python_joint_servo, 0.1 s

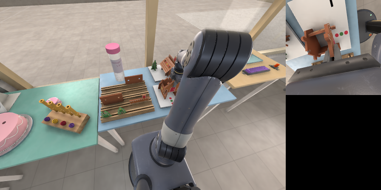R joints 29 23 92 0 65 63, 419 -197 160, 0 0 -100, -100 4 0, 8. Torso joints 517. Base. Head -14 53. Camera 13 135 668, 58 -14 -80, -24 -97 0
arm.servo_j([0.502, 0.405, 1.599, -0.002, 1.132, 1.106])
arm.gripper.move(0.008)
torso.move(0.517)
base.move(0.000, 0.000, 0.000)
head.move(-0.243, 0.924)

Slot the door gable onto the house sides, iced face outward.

arm.servo_j([0.502, 0.414, 1.609, -0.001, 1.116, 1.105])
arm.gripper.move(0.005)
